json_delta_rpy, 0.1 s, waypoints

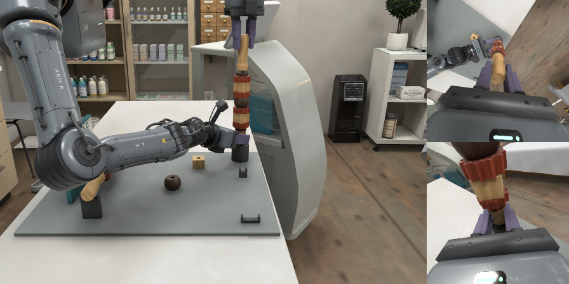R 476 34 80, 67 67 -31, 71 -71 0, 29. L 476 34 350, 0 0 -100, 94 35 0, 29. Camera 384 -1022 476, 1 93 -36, 100 -1 0

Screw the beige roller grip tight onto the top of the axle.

{"right": {"position": {"x": -0.5, "y": -0.2, "z": 0.1}, "rotation": {"roll": 0.1, "pitch": -0.1, "yaw": 0.1}, "grip": 0.00}, "left": {"position": {"x": -0.1, "y": 0.6, "z": -0.6}, "rotation": {"roll": 0.3, "pitch": -0.3, "yaw": -38.2}, "grip": 0.22}}
